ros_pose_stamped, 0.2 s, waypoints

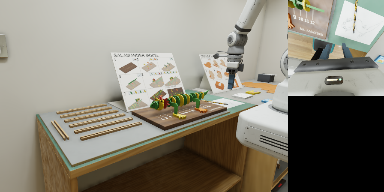R 368 -142 124, 0 0 -100, 36 -93 0, 40. Base. Camera -96 776 293, 76 -60 -24, -62 -79 2
pose: {position: {x: 0.3675, y: -0.1421, z: 0.1237}, orientation: {x: 0.983, y: 0.183, z: 0.001, w: 0.002}}
gripper: {position: 0.0404}
base: {forward: 0.0000, left: 0.0000, turn_left: 0.000}

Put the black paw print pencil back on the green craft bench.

finished: true
